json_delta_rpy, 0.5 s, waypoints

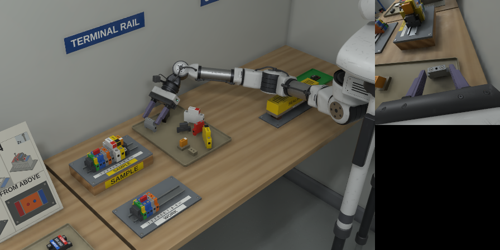R 890 266 909, -1 80 -60, 100 1 0, 55. Base. Camera -218 1382 1975, 52 -63 -57, -77 -64 0

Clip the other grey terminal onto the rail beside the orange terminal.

{"arm": {"position": {"x": 0.0, "y": -0.1, "z": 0.7}, "rotation": {"roll": 0.0, "pitch": 0.0, "yaw": -0.2}, "grip": 0.03}, "base": {"forward": 0.0, "left": 0.1, "turn_left": 0.0}}
